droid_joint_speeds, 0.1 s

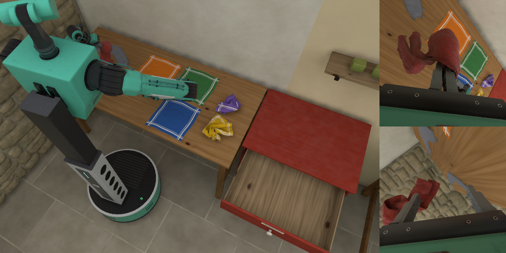R joints 44 41 -105 89 -130 -22 -70, 468 -65 953, 35 88 -32, -48 -12 -87, 90. L joints 10 14 -15 129 -156 100 -128, 508 150 1186, 47 -29 -83, 27 -85 45, 4. Torso joints 938. Base. Camera -537 -849 2385, 48 20 -85, 34 -94 -4

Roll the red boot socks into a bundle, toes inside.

[-0.01, 0.00, 0.01, 0.01, 0.00, 0.01, -0.01, 0.18, 0.22, 0.11, -0.15, -0.10, 0.15, 0.30, 0.17, 1.00, 0.000, 0.000, 0.000, 0.00]
